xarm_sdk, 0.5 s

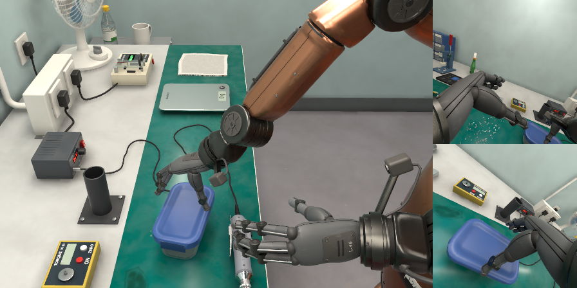R 618 -90 105, 10 12 -99, 92 -39 4, 81, tips 13 -14 102, 17 92 103, 3 92 103, -11 93 100. L 481 128 288, 60 -73 -33, -79 -60 -12, 81, tips 13 10 103, 18 -89 104, 3 -89 105, -11 -90 102. Camera 547 502 681, 0 -80 -60, -100 -1 0
right.set_servo_cartesian([617.6, -90.1, 105.5, 177.6, -8.5, 67.2])
right.set_gripper_position(850)
right.move_thumb(12.7, -13.6, 101.8)
right.move_index(17.3, 92.4, 102.9)
right.move_middle(3.1, 92.0, 103.4)
right.move_ring(-10.7, 93.3, 99.9)
left.set_servo_cartesian([480.8, 128.5, 288.4, -160.2, -69.3, -71.6])
left.set_gripper_position(850)
left.move_thumb(12.6, 10.3, 103.3)
left.move_index(17.8, -89.0, 104.3)
left.move_middle(3.3, -89.5, 105.3)
left.move_ring(-10.6, -90.1, 102.1)

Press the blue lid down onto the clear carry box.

right.set_servo_cartesian([563.7, -98.9, 173.5, 166.0, -9.8, 67.3])
right.move_thumb(12.7, -19.5, 98.5)
right.move_index(17.3, 99.1, 98.8)
right.move_middle(3.2, 97.2, 101.1)
right.move_ring(-10.6, 97.6, 98.0)
left.set_servo_cartesian([480.6, 128.4, 288.4, -160.1, -69.3, -71.7])
